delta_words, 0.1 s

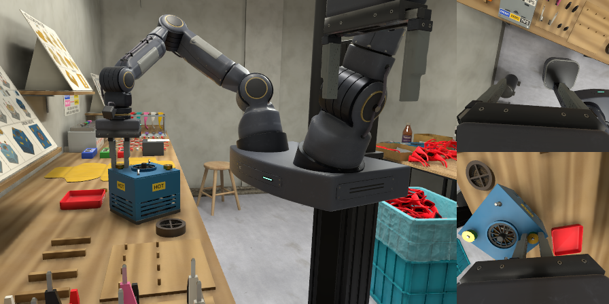R -292 196 914, 0 100 0, -99 0 -14, 22. L 171 -6 435, 0 100 0, -47 0 88, 110. Base. Camera 337, 0 17 99, 100 -2 0

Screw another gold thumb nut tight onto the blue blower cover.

R down 1 cw 27 close 12 L right 0 tipaway 0 B500500500
